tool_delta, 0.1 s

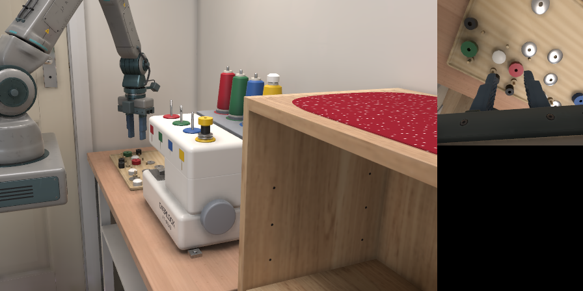R -254 359 1373, 0 100 0, 85 0 -52, 37. Camera 1160, 0 27 96, 100 -2 0

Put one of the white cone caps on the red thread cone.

R509480535500499498500
